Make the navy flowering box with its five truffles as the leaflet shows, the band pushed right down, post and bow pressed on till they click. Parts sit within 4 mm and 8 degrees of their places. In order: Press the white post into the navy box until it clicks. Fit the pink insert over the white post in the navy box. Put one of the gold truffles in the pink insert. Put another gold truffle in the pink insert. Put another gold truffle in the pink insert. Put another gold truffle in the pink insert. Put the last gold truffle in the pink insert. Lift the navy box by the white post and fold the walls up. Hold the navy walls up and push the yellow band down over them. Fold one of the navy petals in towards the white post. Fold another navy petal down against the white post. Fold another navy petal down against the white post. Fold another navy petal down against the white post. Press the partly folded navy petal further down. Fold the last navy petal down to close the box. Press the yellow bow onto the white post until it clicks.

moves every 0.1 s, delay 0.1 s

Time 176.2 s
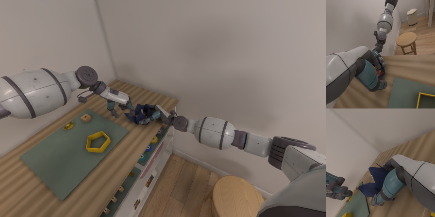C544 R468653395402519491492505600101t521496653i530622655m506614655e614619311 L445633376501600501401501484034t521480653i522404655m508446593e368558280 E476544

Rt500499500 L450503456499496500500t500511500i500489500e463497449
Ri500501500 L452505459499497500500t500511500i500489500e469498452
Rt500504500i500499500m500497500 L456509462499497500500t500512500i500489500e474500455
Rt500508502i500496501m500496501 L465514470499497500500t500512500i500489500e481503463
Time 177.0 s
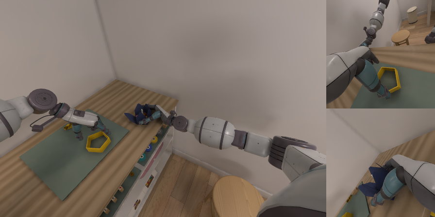C544 R468653395402519492492505600101t521496654i530621655m506614655e614618311 L417641351500600501403501477078t521509653i521375654m508446593e347559248 E476544

hold
Rt500504501i500498500m500497500
Rt500502500i499500500
Rt500501500i500501500m500498500
Rt500500501 Li501498499m500500501
Lt500501500i504497500m499499514
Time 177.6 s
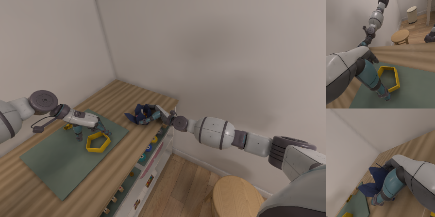C544 R468653395402519492492505600100t521497654i530620655m506613655e614618311 L416642351500600501403500477080t521511653i521375654m508446593e347560248 E476544

Rt500501500 Lt500502499i508496499m499488538
Lt500502499i508494499m499453556
Li508497500m502428546
Lt500501500m502437522
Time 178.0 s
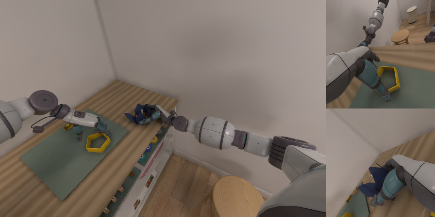C544 R468653395402519492492505600102t521495653i530621655m506614655e614618311 L416642351500600500403500477098t521513652i530370653m507420644e347560248 E476544

Lm501469502
Lm500489499
Lm500496500
L500502500t500495501i501503500m500504501
Rt500501500 L500505500t500495501i501504500m500506500
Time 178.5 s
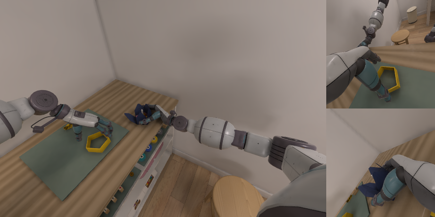C544 R468653395402519492492505600101t521496653i530621655m506613655e614619311 L416642351500600500403500477119t521514652i533373654m509371654e347560248 E476544

Ri500500499 L500510500t500495501i500503500
Rt500500501 L500516500t500497501i500498499
Ri500501500 L500520500i500496498
L499521500i501495498
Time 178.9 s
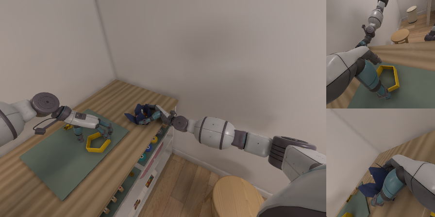C544 R468653395402519492492505600101t521495653i530620654m506613655e614618311 L416646351500600500403500477109t521508653i533382657m509377654e348562249 E476544

Rt500502500m500498499 L499518501t500496499i501490497m500504500e503505503
Rt500505500i500497500 L500514500t500497499m500506500e502502503
Rt500509501i500494501m500496499 L500507501t500497499e501500502
Rt500511501i500493501m500495500 L500504500500500501500t500496500m500505500e500502500
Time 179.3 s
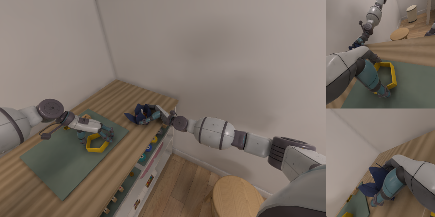C544 R468654395402519491492505600103t521494654i530621655m506614655e614619311 L416653351500600500403500477105t522504653i534378656m509380654e349565250 E476544

Rt500506501i500497501 Lt500493500m500505500
Rt500503500m500496500 Lt500498500m500505500
Rt499500500i500499500 Lt500495501i500498500m500502501
Rt500499500i500499500m500497500 Lt500490501i500501500m500504500
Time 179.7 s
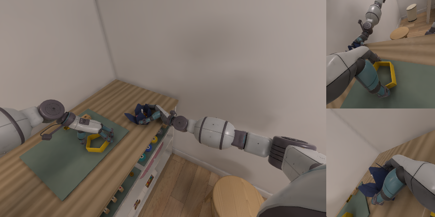C544 R468653395402519492492505600097t521499654i530619655m506613655e614619311 L416654351500600500403500477102t522502653i534376656m509384654e349565250 E476544

Ri500501500 Lt500485502i499502501m500505500
Rt500499500m500498500 Lt500487501m500507500
Li500503501m500509500e500490503
Lm500511500e500480507
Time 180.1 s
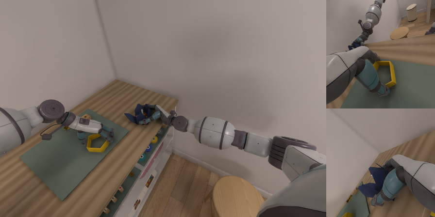C544 R468653395402519492492505600100t521496653i530620655m506613655e614619311 L416654351500600500403500477098t522498654i533377656m508382654e349565250 E476544

L500500500e501474509
Lm501510500e502475511
Le502475510
Le503476511
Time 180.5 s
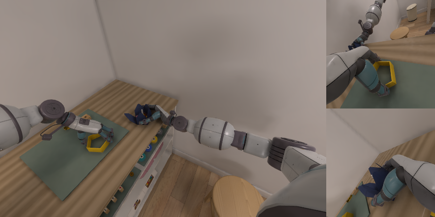C544 R468654395402518491492505600101t521495653i530620655m506613655e614620310 L416654351499600501403500477097t522498654i534378656m508383655e349557253 E476544

Ri500501500 Le504476510
hold
Le502492504
hold
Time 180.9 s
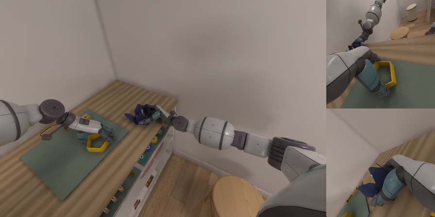C544 R468654395402518491492505600102t521495653i530621655m506613655e614619310 L416654352499600501403500477097t522498653i534378656m509383655e350548257 E476544

hold
L500499500
L500496500
L500490500
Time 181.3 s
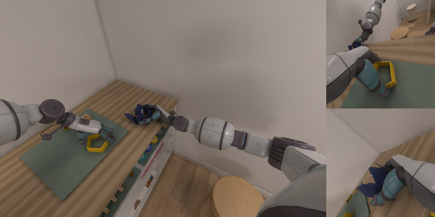C544 R468654395402519492492505600102t521495653i530622655m506613655e614619310 L416654351499600501403500477097t522498653i534378656m509383655e351547257 E476544

L501480502
L504470505e499483498
L509459510e502476503
L514452516e506474509
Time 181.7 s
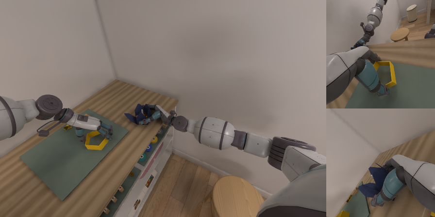C544 R468654395402519492492505600102t521495653i530622655m506613655e614619310 L417647352499600501403500477097t522498653i534378656m509383655e350544256 E476544

L520452523500499499500e510478516
L524458530500499497500e513483520
L530470536501499495500e517494527
L533480542502498493500e520505531
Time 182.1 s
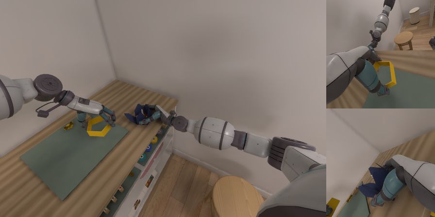C544 R468654395402518492492505600102t521495653i530622655m506613655e614619311 L424628360501600501403501476097t522498653i534378656m509383655e353535262 E476544

L536492543502497491500e520518530
L535498543503497488500e518530526
L530503537505498485500e512549516
L524505532507499482500e508564506
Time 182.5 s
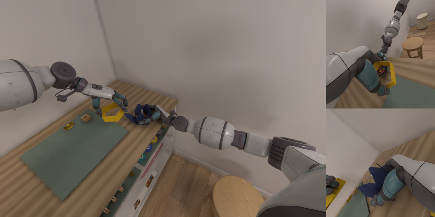C544 R468654395402519492492505600102t521495653i530622655m506613655e614619311 L439623377513599503405513473097t522498653i534378656m509383655e362540274 E476544

L516506524507499480500e506569498
L511506517507499481500e507564494
L506505511506499486500e506549493
L504503506504499490500e505534494
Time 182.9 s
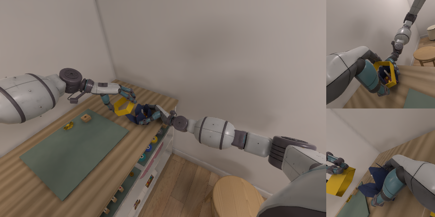C544 R468654395402519492492505600102t521495653i530622655m506613655e614619311 L448624388537592510411539474097t522498653i534379656m509383655e365564275 E476544

hold
L500501501501500498500
hold
L500501500
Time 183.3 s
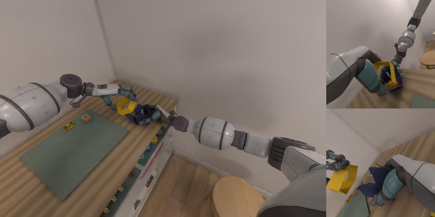C544 R468654396402519492492505600102t521495653i530622655m506613655e614619310 L449624390545588514415547475097t522498653i534379656m509383655e367573274 E476544

hold
hold
L499503500501501500500
L499508501501503500500e506511503
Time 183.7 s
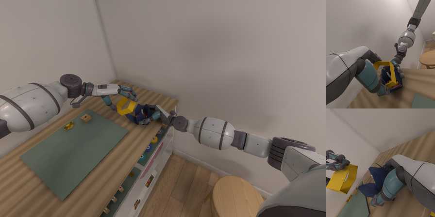C544 R468654395402519492492505600102t521495653i530622655m506613655e614619310 L449625390545588514415547476097t522498653i534379656m509383655e367573274 E476544

L500515502500504501500e510518505
L501519503500503501500
L503519503500502501500
L507516503500502500500
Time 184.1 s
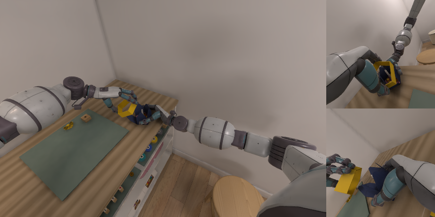C544 R468653395402519492492505600102t521495653i530622655m506613655e614619311 L449630390545588513414547480097t522498653i534379656m509383655e370579275 E476544

L514509503
L519502504500499500500
L522497505500497500500
L523497504500496501500e502495504
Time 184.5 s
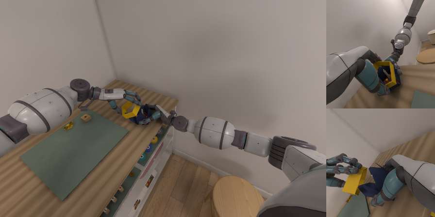C544 R468653395402519492492505600102t521495653i530622655m506613655e614619311 L455633392545588512414547480097t522498653i534379656m509383655e373582278 E476544

L523498504499496505500e502487507
L522497505498496508500e503480511
L522497505497497509500e506477515
L519498505497499510500e508476517
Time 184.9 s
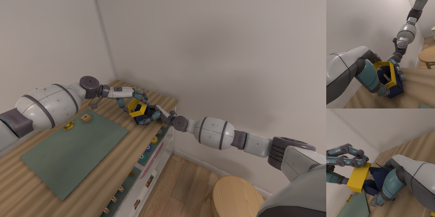C544 R468654395402519491492505600102t521495653i530622655m506613655e614619311 L464633394538592512412540474097t522498653i534379656m509383655e375578281 E476544

L518498505497500510500e511476518
L516500505497500510500e513476518
L513501504497500513500e515471520
L510504503496500516500e517467521
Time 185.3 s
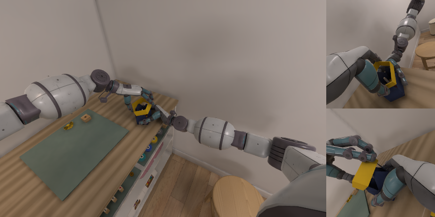C544 R468654395402518491492505600102t521495653i530622655m506613655e614619310 L470633395525597508407526473097t522499653i534379656m509384655e379568288 E476544

L506507502495500517500e519468521
L502510501495500516500e519472518
L498509500497500511500e512482511
L497507499498500505500
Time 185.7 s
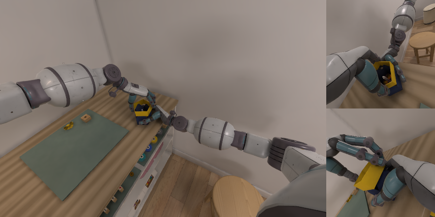C544 R468654395402518491492505600102t521495653i530622655m506613655e614620310 L471636396502600502404503472097t522499653i534379656m509384655e386556296 E476544

L496504499
L498501499500500500500
hold
hold
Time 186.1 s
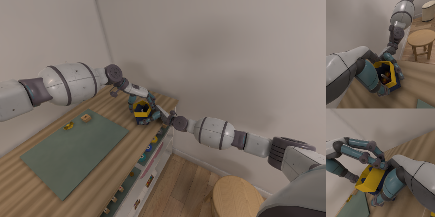C544 R468654395402519492492505600102t521495653i530622655m506613655e614619310 L470638395500600501404501471097t522499653i534379656m509384655e388555297 E476544

hold
Rt501500500m500499500 Lt500485501m500510500
Rt501500500m500499500 Li499502501
Rt500499500i500501500m500501500
hold
Rt500499500i500502500m500502500
Rt500499500i500502500m500502500
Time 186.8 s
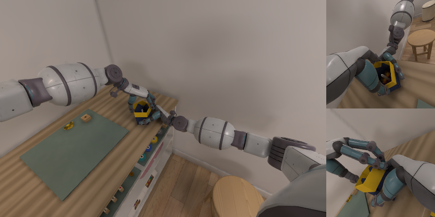C544 R468654395402519491492505600104t521494653i530623655m506614655e614619310 L470638395500600502404501471097t522499654i534379656m509384655e388555297 E476544

Rt500496500i500504499m500506500
Rt500491498i500508497m500512500
Rt501490497i500509496m500515499
Rt501492497i500506497
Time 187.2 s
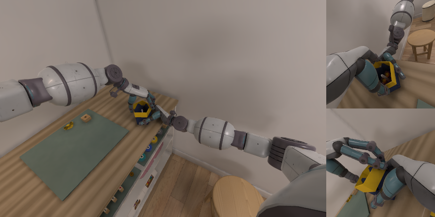C544 R468654395402519492492505600111t521490653i530626654m506618655e614619310 L470638395500600502404501471097t522499654i534379656m509384655e388555297 E476544

Rt501497499i500502499
Rt500502501i500499501
R502500500t500498498i500504498m500505497
R507499501t500494496i500507495m500509495
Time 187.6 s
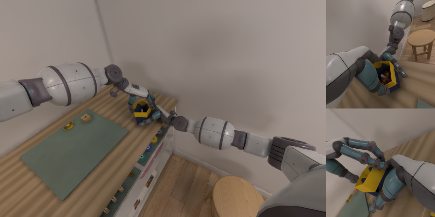C544 R468654395402519492492505600119t522482650i530633651m506631654e614619311 L470638395500600502404501471097t522499654i534379656m509384655e388555297 E476544

R517498502t500489493i500511493m500511493
R529497502t497492495i500508495m500508495e506526463
R540497503t499496497i500503498e509525458
R547495504t500499499m500502499e512519460 L501500500
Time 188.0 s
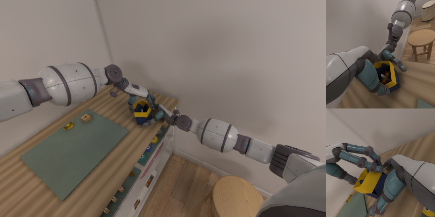C544 R474653396402519491492505600119t521474645i530643645m506641647e616625302 L470638395500600502404501471097t522499654i534379656m509384655e388555297 E476544

R551495505e513513464
R553496505e514507468 L500502501
R549495505e513504474 L500502501
R544496505e512502479 L500503500
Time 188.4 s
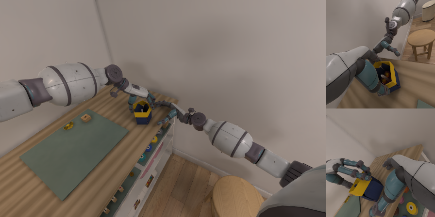C544 R494651398402519492492505600119t521473644i530642645m506643646e621629288 L470638395500600502404501471097t522499654i534379656m509384655e388555297 E476544

R534498503e509501485
R524497503e506500490 Lt499485500
R513498501e502500495
R505500501e500501498
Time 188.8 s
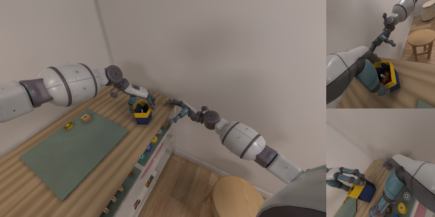C544 R509650399402519492492505600119t521473644i530642645m506643646e626629282 L470638395500600502404501471097t522499654i534379656m509384655e388555297 E476544

Re499501500
hold
hold
hold
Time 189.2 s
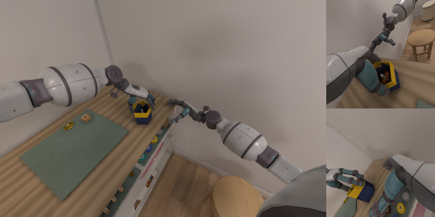C544 R510650399402519492492505600119t521473644i530642645m506643646e626629281 L470638395500600502404501471097t521499653i534379656m509384655e388555297 E476544

hold
L500502500
L500504500
L500506500
L500506500
L500506500
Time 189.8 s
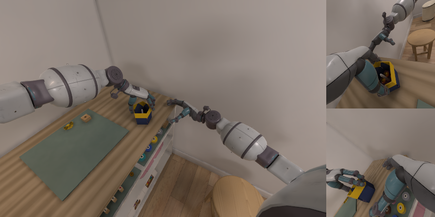C544 R510650399402519492492505600119t521473644i530642645m506643646e626629281 L470639395500600502404501471097t521499653i534379656m509384655e388556297 E476544

L500506500
L500506500
L500509500
L500508500
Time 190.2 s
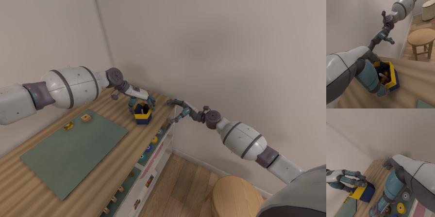C544 R510650399402519492492505600119t521473644i530642645m506643646e626629281 L470642396500600502404501471097t521499653i534379656m509384655e388558297 E476544

L500506500
L500506500
L500507500e502500501
L500506500e502499501
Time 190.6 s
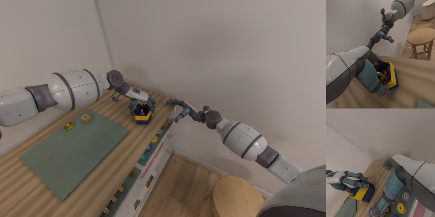C544 R510650399402519492492505600119t521473644i530642645m506643646e626629281 L470645395500600502404501471097t521499653i534379656m509384655e389560297 E476544

L500505500e501500500
L500507500e501504500
L500508500e501504500
L500506500t501484501e501503500
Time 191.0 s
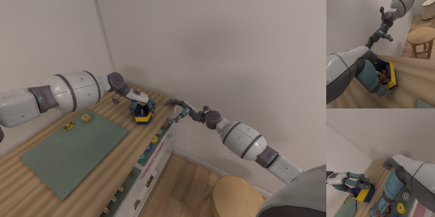C544 R510650399402519492492505600119t521473644i530642645m506643646e626629281 L470648395500600502404501472097t521499653i534379656m509384655e390560298 E476544

L500505500e501503500
L500506500e501504500
L500507500e501505500
L500507500
